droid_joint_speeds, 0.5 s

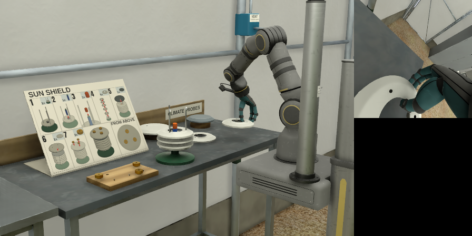R joints -7 21 -30 106 -20 59 92, 407 -195 923, -5 19 -98, -24 -95 -17, 34, tips 13 16 104, 20 63 105, 6 63 105. Torso joints 515. Base. Camera -687 1350 1355, 68 -70 -22, -72 -70 0

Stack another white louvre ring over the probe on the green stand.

[-0.31, -0.32, 0.15, -0.23, -0.10, 0.57, 0.05, 0.76, 0.000, 0.000, 0.000, 0.000, 0.000, 0.000, 0.000, 0.000, 0.000, 0.000, 0.000, 0.000, 0.000]
